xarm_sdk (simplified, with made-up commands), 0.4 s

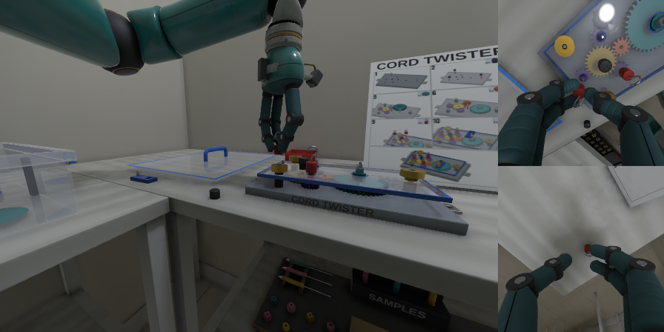R 488 -407 94, 0 -1 -100, 81 -59 0, 22, tips 0 -20 146, 12 19 146, -12 19 146. L 479 147 79, -1 0 -100, -66 -75 1, 5, tips 0 12 145, 12 -10 146, -12 -10 146. Base. Head 28 12. Camera 169 43 105, 86 46 -21, 47 -88 0
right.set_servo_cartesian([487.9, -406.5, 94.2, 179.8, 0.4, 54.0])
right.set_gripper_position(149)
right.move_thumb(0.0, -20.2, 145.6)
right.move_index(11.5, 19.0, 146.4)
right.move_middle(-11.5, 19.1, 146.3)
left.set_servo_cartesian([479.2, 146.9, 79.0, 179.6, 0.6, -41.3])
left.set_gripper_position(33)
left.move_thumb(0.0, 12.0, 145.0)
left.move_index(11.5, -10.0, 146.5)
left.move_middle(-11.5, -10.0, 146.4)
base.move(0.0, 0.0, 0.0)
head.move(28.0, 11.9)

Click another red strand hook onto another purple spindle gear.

right.set_servo_cartesian([490.4, -439.0, 67.6, 179.6, 0.3, 54.1])
right.set_gripper_position(147)
right.move_thumb(0.0, -20.0, 145.5)
right.move_index(11.5, 18.9, 146.3)
right.move_middle(-11.5, 19.2, 146.3)
left.set_servo_cartesian([482.5, 134.9, 73.8, 179.6, 0.3, -41.3])
left.set_gripper_position(0)
left.move_thumb(0.0, 4.7, 142.0)
left.move_index(11.5, -4.0, 143.6)
left.move_middle(-11.5, -4.6, 144.4)
base.move(0.2, -0.2, 0.0)
